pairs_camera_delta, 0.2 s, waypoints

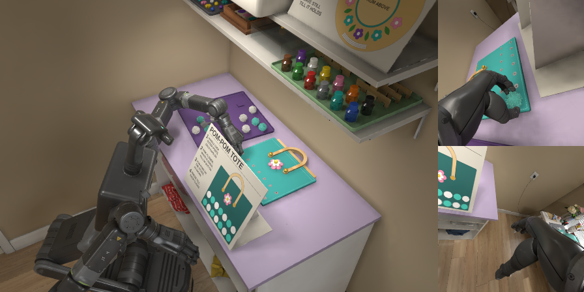R -130 324 1149, 2 73 68, 100 2 -6, 96, tips 15 -12 123, 21 106 124, 4 106 125, -13 107 122, -28 104 102. L 60 31 1745, 3 73 68, -69 -48 55, 36, tips 14 -22 124, 24 -72 126, 5 -73 125, -10 -43 56, -22 -42 51. Base. Camera 2060, -3 -73 -68

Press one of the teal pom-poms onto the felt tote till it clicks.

R: position x=+1 y=+0 z=+0 rotation rx=+0.1 ry=+0.0 rz=+0.0 | L: position x=+0 y=+0 z=+0 rotation rx=-0.1 ry=-0.7 rz=-0.3 grip=+7 thumb thumb_x=+0 thumb_y=+3 thumb_z=+0 index index_x=+0 index_y=-2 index_z=+0 middle middle_x=+1 middle_y=-3 middle_z=+0 ring ring_x=+0 ring_y=+2 ring_z=+6 little little_x=+1 little_y=+2 little_z=+5 | base forward=+0 left=+0 turn_left=+0.0
